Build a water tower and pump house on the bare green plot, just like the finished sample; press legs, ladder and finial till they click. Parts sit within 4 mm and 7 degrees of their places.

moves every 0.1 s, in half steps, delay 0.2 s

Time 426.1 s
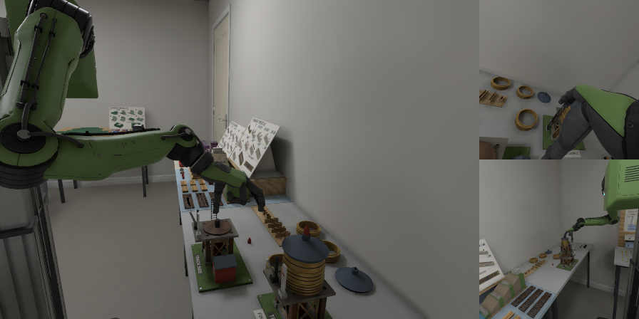C515 R505570399522597505596479483096t515488623i523605624m507606625r490540566e419525348

R583474460490524499500
R575478460492520501500
R560482466493518503500
R543488472495514503500
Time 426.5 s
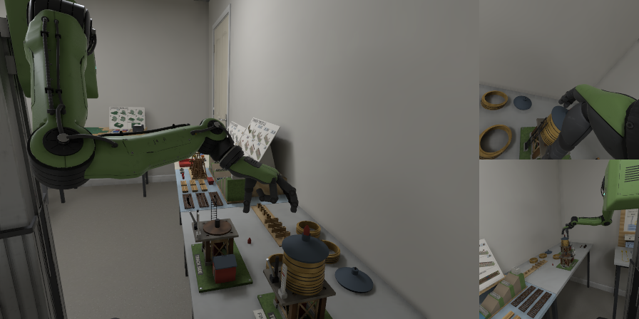C515 R523565390523597495591477467096t515488623i523605624m507606625r490540566e431528356

R525492481498508502500
R511496492
R503496496
R498498498
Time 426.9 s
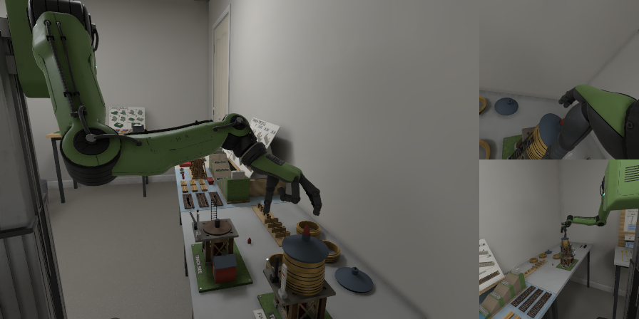C515 R531563385520597490589477460096t515488623i523605624m507606625r490540566e436528360

hold
hold
B500500503
B500500514
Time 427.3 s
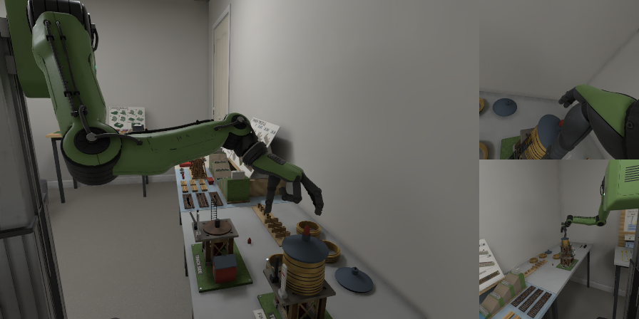C515 R531563385521597490589477460096t515488623i523605624m507606625r490540566e436528360

B500500530
R501500504 B500500547
B500500559
R501498506 B500500567
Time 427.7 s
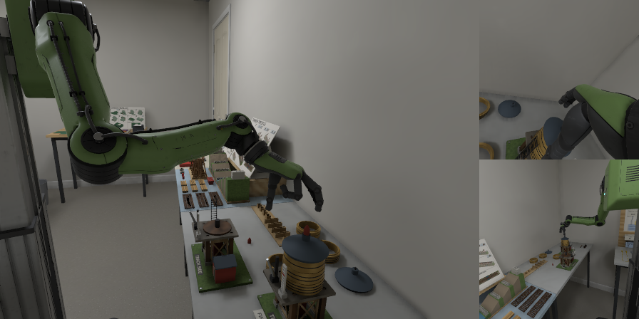C515 R535563398521597492592477467096t515488623i523605624m507606625r490540566e441528366

B500500571
B500500570
B500500564
R500500500 B500500554
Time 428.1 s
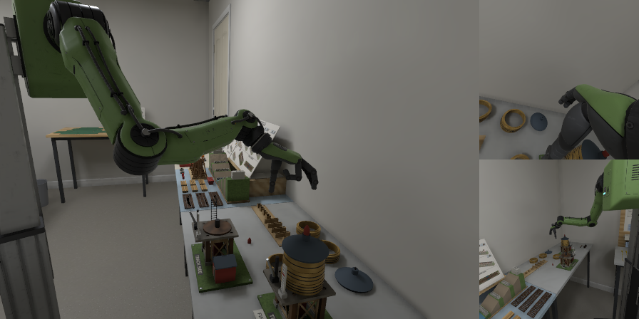C515 R539563434522597496596477486096t515488623i523605624m507606625r490540566e454528383

B500500541
R499500497 B500500525
hold
R499500494
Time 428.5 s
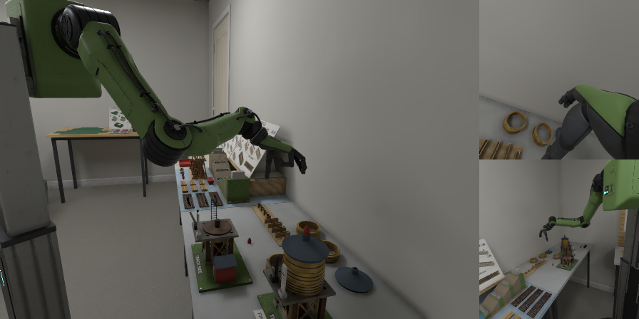C515 R538563456523597499597477498096t515488623i523605624m507606625r490540566e460528395

hold
hold
hold
hold
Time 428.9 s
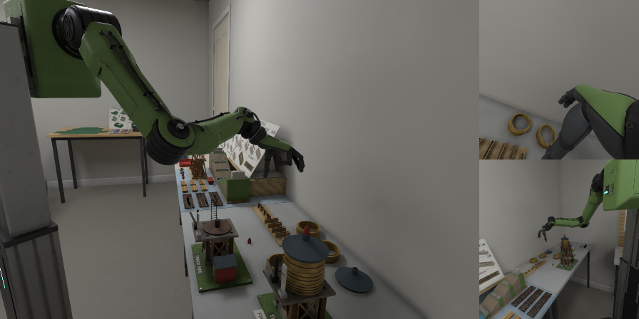C515 R537563456523597499597477499096t515488623i523605624m507606625r490540566e460528395

hold
hold
hold
hold
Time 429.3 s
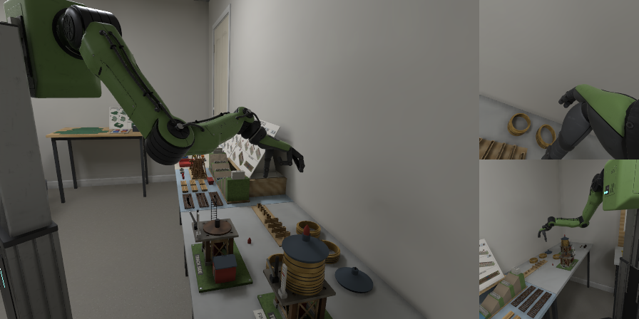C515 R537563456523597499597477499096t515488623i523605624m507606625r490540566e460528395

hold
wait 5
R516506493501508503500
R535512486501516506500
R553518479502524508500
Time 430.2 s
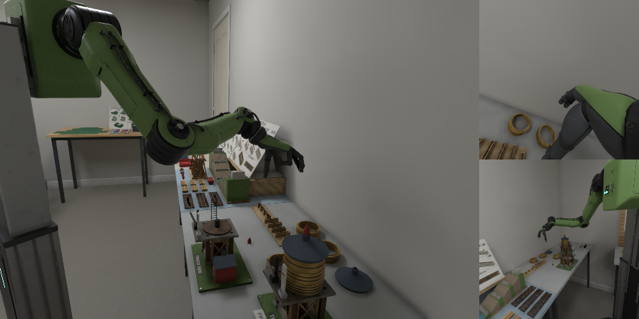C515 R539564455522597499597478497096t515488623i523605624m507606625r490540566e460528395

R567522471504530509500
R576526465505534510500
R581528461505536510500
R581528456508534510500
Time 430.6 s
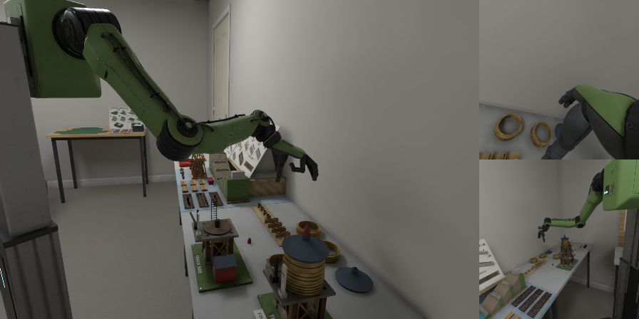C515 R552569450515599497596485476096t515488623i523605624m507606625r490540566e466527406

R578526454511532509500
R568522455512530507500
R554516458514524504500
R536510468511516502500
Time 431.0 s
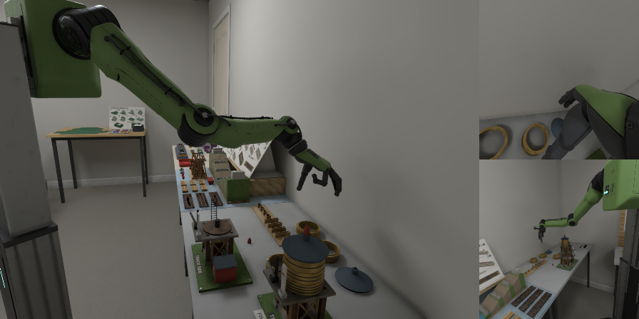C515 R569575441506600503587496451096t515488623i523605624m507606625r490540566e475519420

R522506476507510500500
R508502486504506498500
R501500494
hold
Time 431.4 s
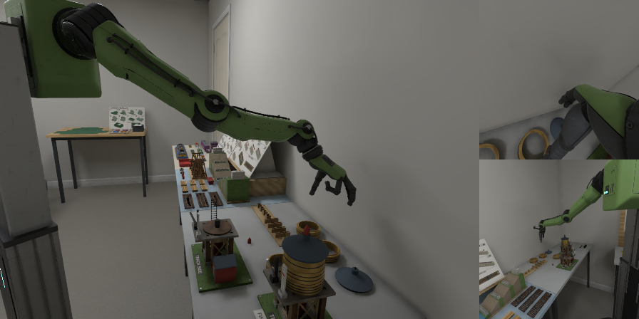C515 R573577437507599508584499445096t515488623i523605624m507606625r490540566e480513425

R500498500500500500500
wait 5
R500502500
R500512500e500512500
R500524500e500526500
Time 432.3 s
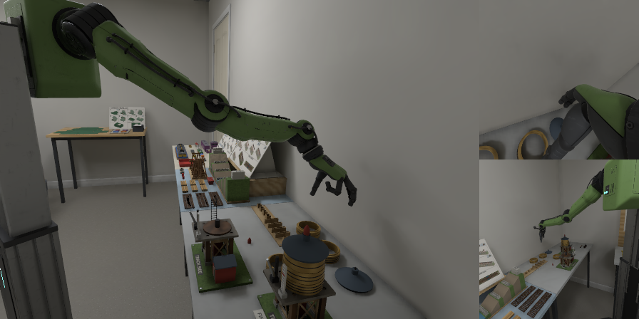C515 R573577437507599508584499445096t515488623i523605624m507606625r490540566e480513424

R500536500e500538500
R500546500e501540503
R500554500e501542506
R501552503e501544503
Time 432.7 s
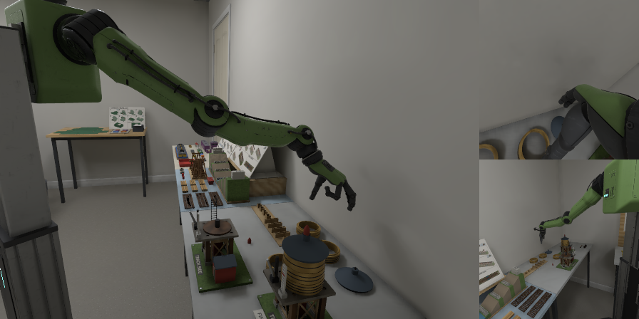C515 R573583437507599508584499445096t515488623i523605624m507606625r490540566e480520425

R501546503e501544503
R500544500e500546500
R500546500e500546500
R500546500e500546500
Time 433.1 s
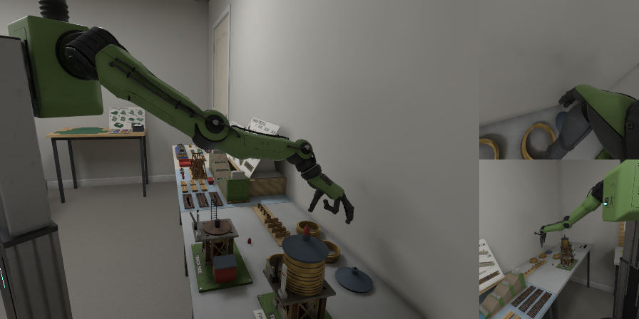C515 R573594437507599508584499445096t515488623i523605624m507606625r490540566e480530425

R500544500e500544500
R500544500e500544500
R500548500e500544500
R499546502e500544500
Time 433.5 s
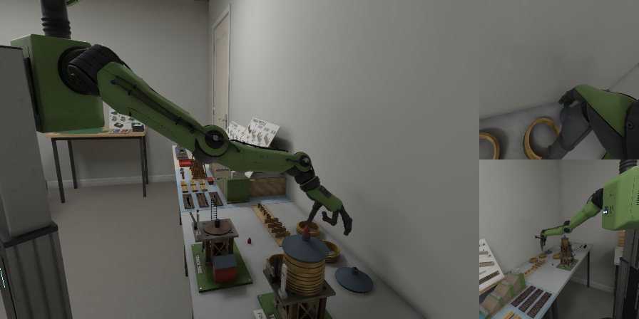C515 R573604437507599508584499445096t515488623i523605624m507606625r490540566e480540425

R501544503e500544500
R500540500e501544498
R500530500e500544496
R500516500e499528497
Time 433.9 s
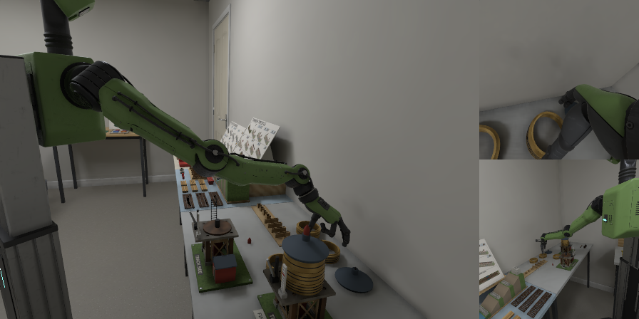C515 R573614437507599508584499445096t515488623i523605624m507606625r490540566e480549425

hold
hold
hold
hold
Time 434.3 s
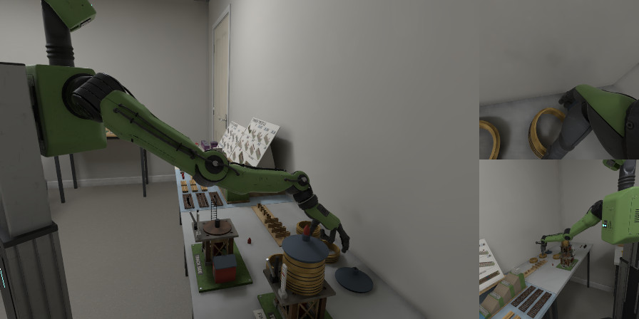C515 R573616437507599508583498445096t515488623i523605624m507606625r490540566e480553424

hold
hold
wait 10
R500504500503504499500
R499510497506508499500
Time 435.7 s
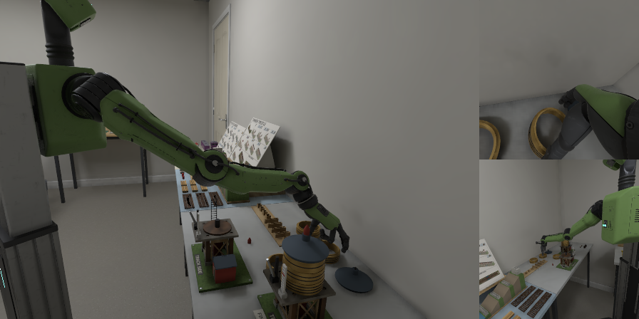C515 R573617437507599508584499445096t515488623i523605624m507606625r490540566e480553424

R498518499504504498500
R498522499502498497500
R500528500501492498500
R500526500500492500500
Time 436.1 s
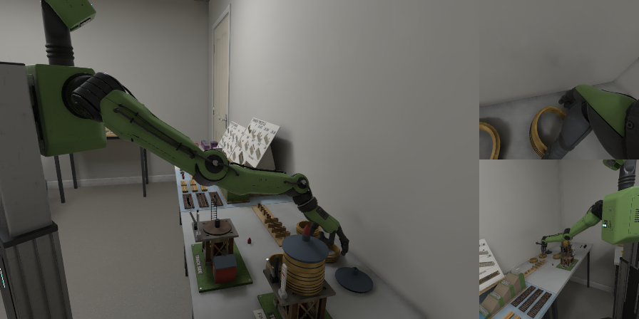C515 R573620437508599511582499443096t515488623i523605624m507606625r490540566e479553425

R500516500500494500500
R500506500500498500500
hold
hold
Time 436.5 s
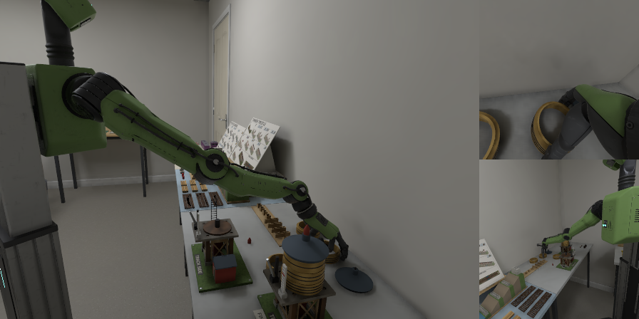C515 R573624436508599511585499447096t515488623i523605624m507606625r490540566e480552427

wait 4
Rt500509501i500491501m500494500
hold
Rt500508501i500495501m500494500
Rt500501501i500500501m500494500
Rt500506501i500494501m500498500
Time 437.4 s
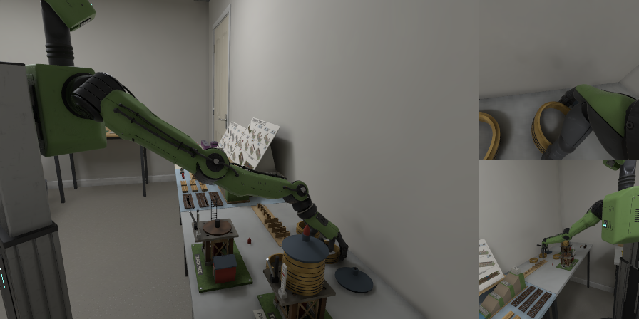C515 R573624436508599511585499447092t515493624i524600625m506601625r490540566e480552427

Rt500512502i500491501m500497501r500500498
Rt500518502i500491501m500495501r500500497
Rr500500497
Rt501515502m500494500r500500497
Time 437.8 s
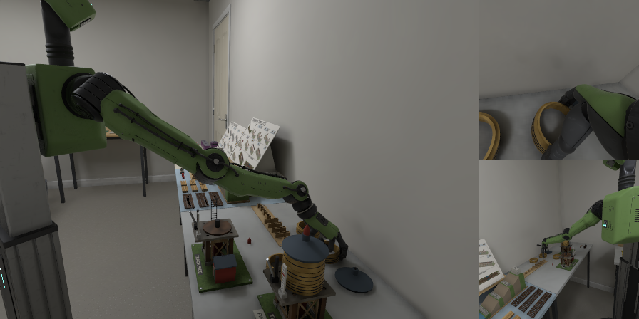C515 R573624436508599511585499447091t515494624i524599625m507600625r490540564e480552427

Ri499490502m500493500r500500497
hold
Rr500501497
hold
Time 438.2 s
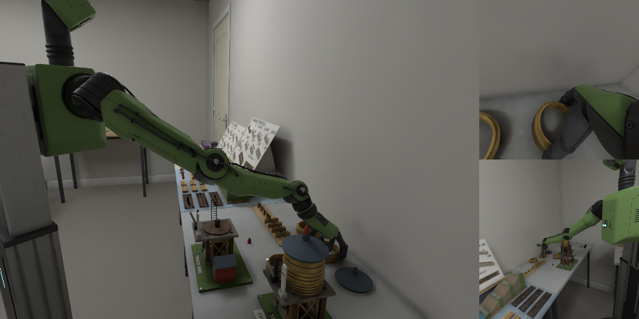C515 R573624436508599511585499447090t515494624i524599625m507600625r490540560e480552427

hold
Rr500501498
R499500502
hold
Rt501515502r500501499
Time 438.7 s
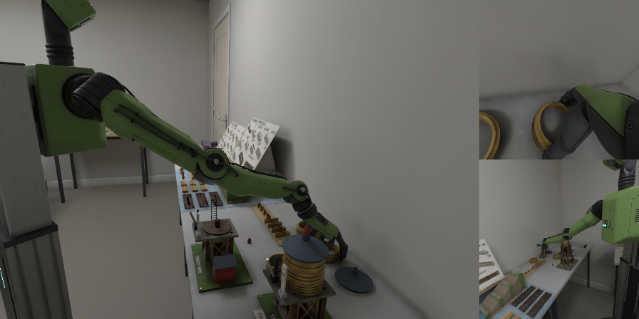C515 R573624437508599511585499447090t515494624i524599625m507600625r490542557e480552427

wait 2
R500496500
R500486500e500488500
R500474500e502474501
R499462502e500462500
R497452501e499460497
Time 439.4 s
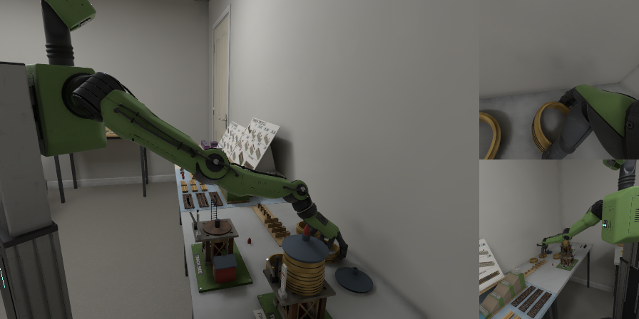C515 R574622437508599511585499447090t515494624i524599625m507600625r490543556e480550427

R497442501e499458494
R500444500e499456494
R498452499e501456498
R498456499e502454501
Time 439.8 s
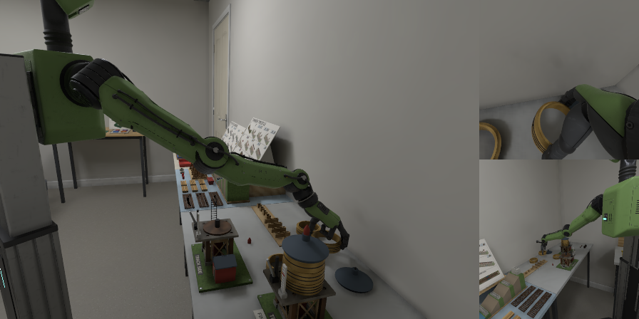C515 R573611437508599511584499446090t515494624i524599625m507600625r490543556e480541426

R498454499e500454500
R498450499e500454500
R498454499e500454500
R498452499e500454500
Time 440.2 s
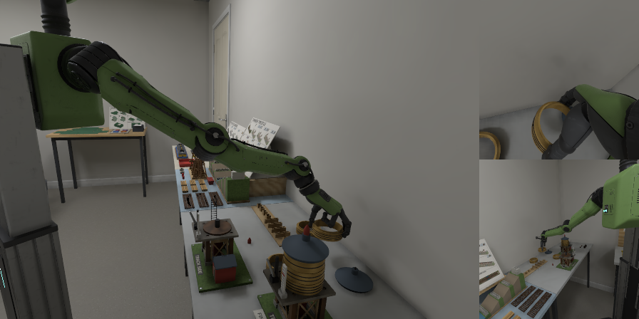C515 R574601437508599511584499446090t515494624i524599625m507600625r490543556e480531426

R499454502e500454500
R500452500e500454500
R498454499e502454501
R498460499e502452504
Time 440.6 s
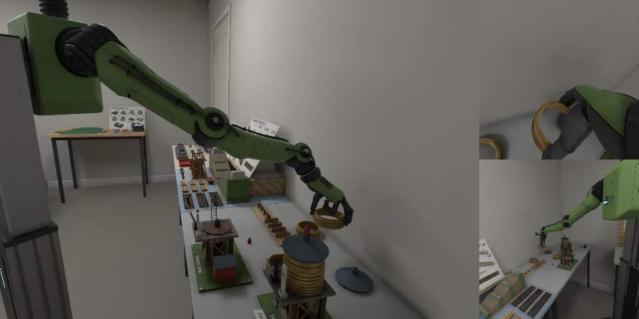C515 R574590437508599511584499446090t515494624i524599625m507600625r490543556e480521426

R498472499e503458507
R499486502e501476506
hold
hold
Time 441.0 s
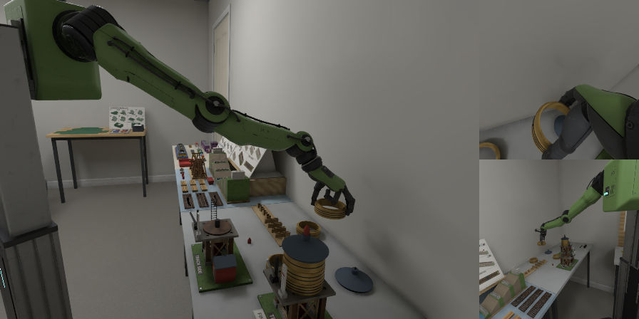C515 R573584436508599511585499447090t515494624i524599625m507600625r490543556e480512427

hold
hold
R498498499
R493502500497496498500
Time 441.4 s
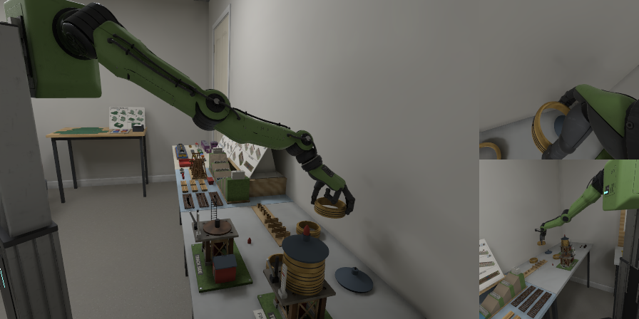C515 R573584437508599511585499447090t515494624i524599625m507600625r490543556e480512427

R483506501493492496500t502515502i498491501
R468512502491488492500
R454514502489482491500
R435514502490478489500
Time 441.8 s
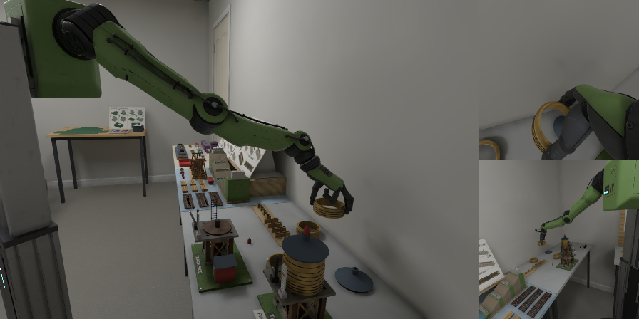C515 R570585437511599508587494451090t516494624i523599625m506600625r490543556e475519421

R422510501491472487500
R411508499494468487500t499515502
R407506498496466491500
R402504498500464493500
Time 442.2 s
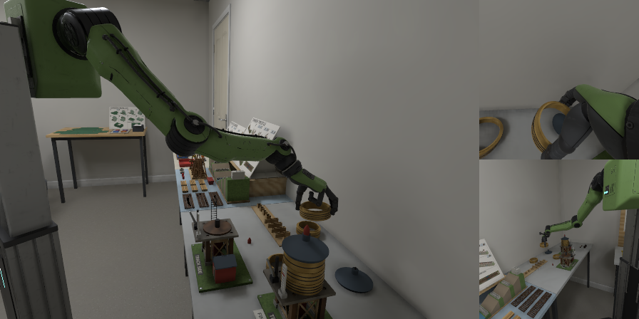C515 R557587436517598504593485467090t516494624i523599625m506600625r490543556e462528400

R402502498500462496500
R402502498500462500500
R403500496501464503500
R404498495501464506500
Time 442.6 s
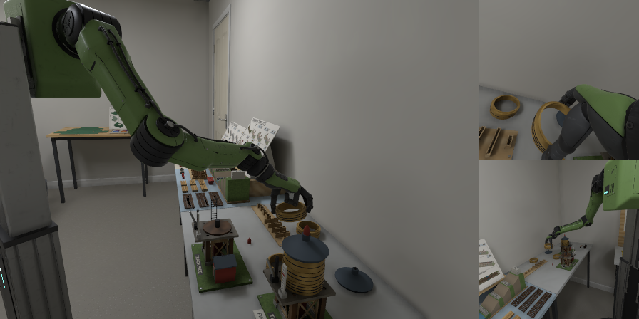C515 R534587435520598508598480496090t515494624i523599625m506600625r490543556e454523378

R407496494500464507500
R409494495498464511500
R413494495499464513500
R416498495498466515500
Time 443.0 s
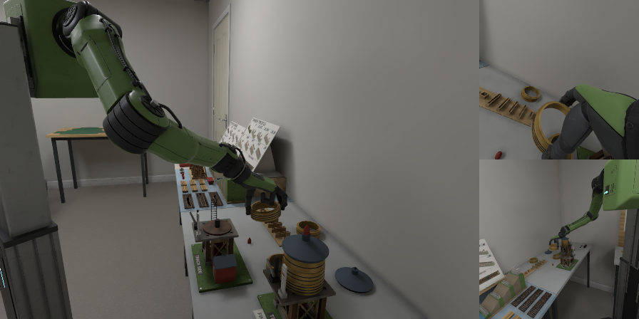C515 R515586434513599512597485521090t515494624i523599625m506600625r490543556e453509364

R422502494498468515500
R434506492499472513500
R446510492500478512500
R455514489499480509500
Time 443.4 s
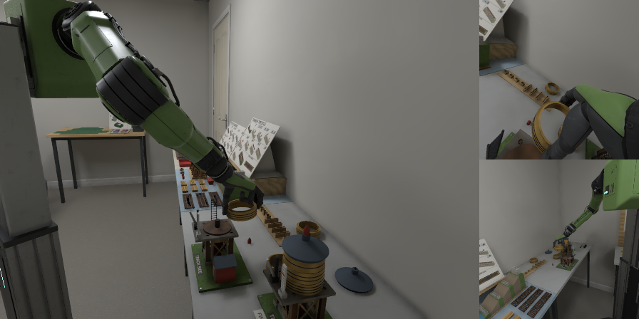C515 R498587433500599511590495543090t515494624i523599625m506600625r490543556e456497360

R459518486500482507500
R465520485501484506500
R471520486502488504500
R482512491t499515502i500491502
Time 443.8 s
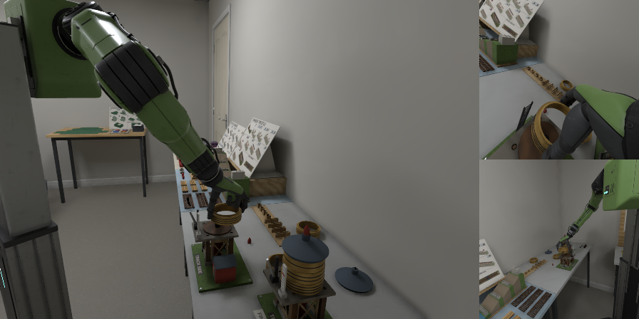C515 R489591430493599511583500555090t515494624i523599625m506600625r490543556e454495358

hold
R500500500500500500500
hold
R500500500
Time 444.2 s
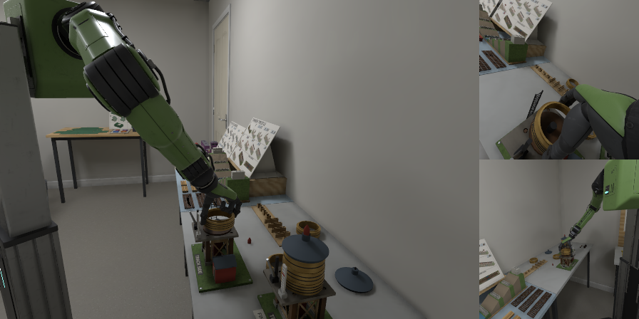C515 R486593429492599511582500557090t514494624i524599625m506600625r490543556e453496357

R497502501500504500500
R494506501499508497500
R492510505499508497500
R492512505498506496500t502515502
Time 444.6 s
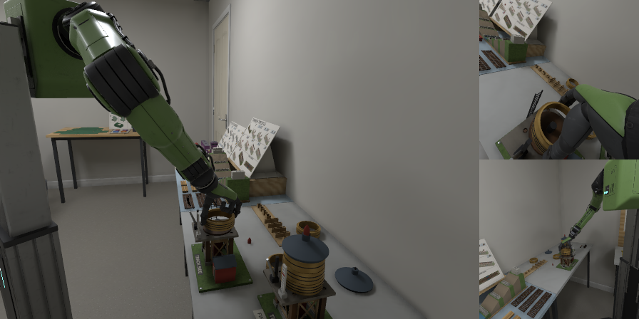C515 R486593429492599511583500556090t514494624i524599625m506600625r490543556e451498356

R495510504499504497500
R499508502500506500500
R500508500500508500500
R500510500500508500500
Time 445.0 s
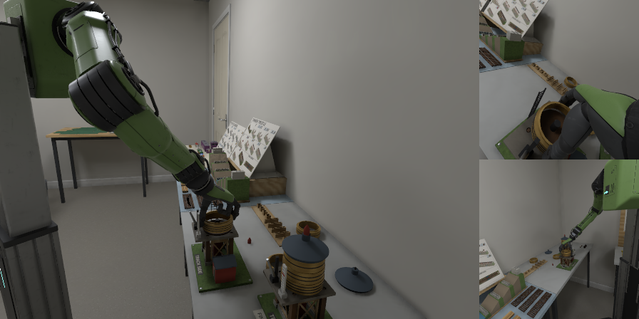C515 R485596430495599511586499551090t515494624i524599625m506600625r490543556e446504356

R500510500500506500500
R499508502500504500500
R499504502
R500502500
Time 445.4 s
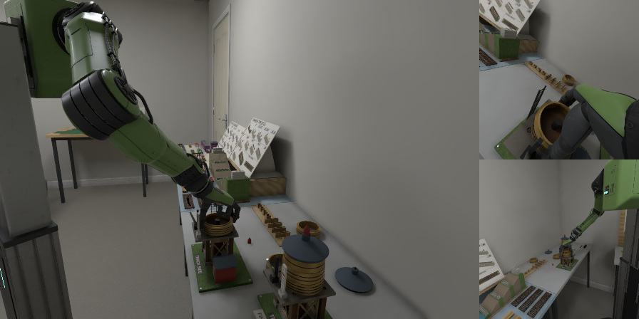C515 R485597430495599511588499547090t515494624i524599625m506600625r490543556e442507357

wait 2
Rt500511502i499493501m500495501
Rt500504500i500498500m500498500
Rt500499500i500501500m500501500
Rt500498500i500502500m500502500
Rt500497500i500503500m500503500
Rt500497500i500504500m500504500
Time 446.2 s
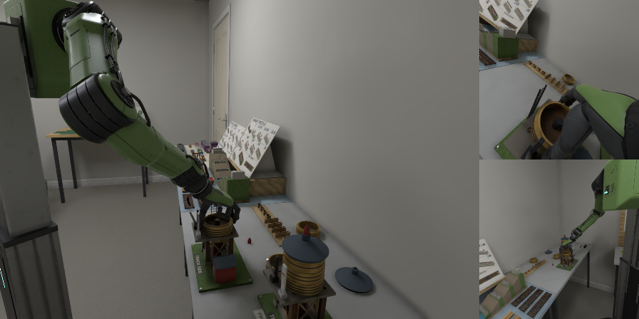C515 R485598430495599511588499547096t515491623i524602625m506602625r490543556e442508357

Rt500496499i500504499m500504500r500498504
Rt500498500i500501500r500497506
R500498500r500498507
R500486500t500501500r500500506
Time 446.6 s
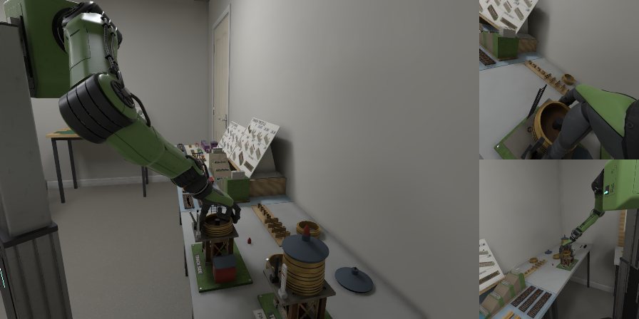C515 R485598430495599511588499547096t515487623i524605625m507606625r490541560e442508357

R499474502498500503500
R501466503496500502500r500500502
R502466501493498503500
R503468499493498500500
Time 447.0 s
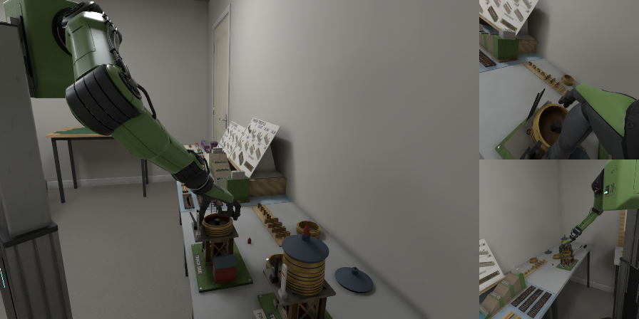C515 R485592430494599510588501547096t515488623i524605624m507606625r490540566e448502356

R504474500493500500500
R511482497494502499500
R521488492493506496500
R535496486493512493500
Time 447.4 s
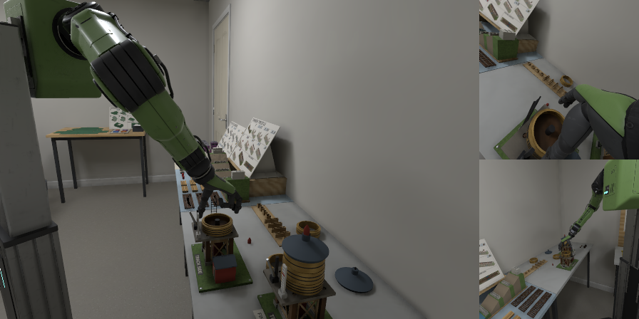C515 R486588430494600505588503547096t515488623i524605624m507606625r490540566e456493358

R546502479494516491500
R561506467493520489500
R573508458490524486500
R570514459492526486500
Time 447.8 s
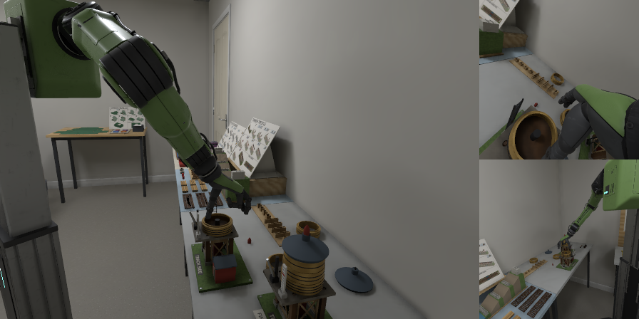C515 R496588425500600500593500537096t515488623i524605624m507606625r490540566e458493359

R564522465497528489500
R562536473499530490500
R565546479501534491500
R564554488503536495500
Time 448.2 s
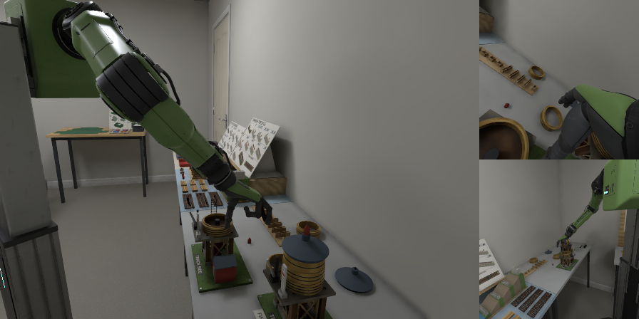C515 R512594416509600496599492514096t515488623i524605624m507606625r490540566e453504361

R563556497504536498500
R562558503504538500500
R561556505503538502500
R554550503502534504500
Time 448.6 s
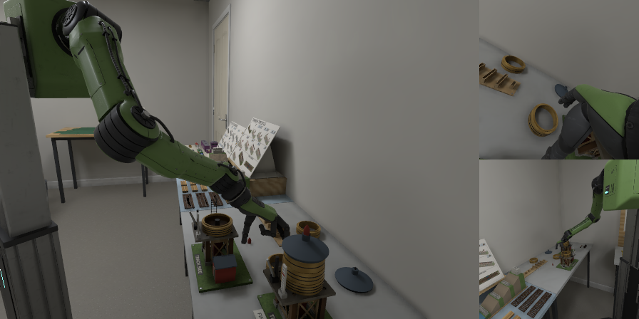C515 R523605415509600497599491490096t515488623i524605624m507606625r490540566e447524374

R547542504501528506500
R537530502502522504500
R525520501502516504500
R513508499
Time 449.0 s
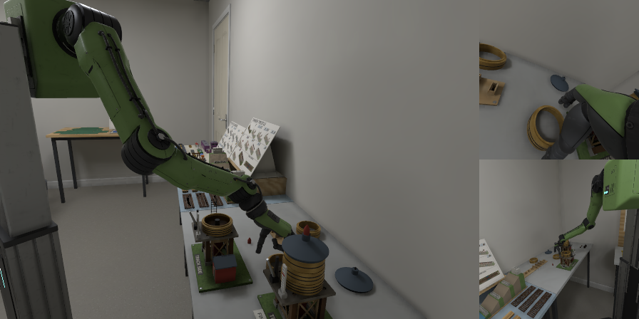C515 R533615416504600497595496469096t515488623i524605624m507606625r490540566e451533391

R504500498500504500500
hold
hold
hold
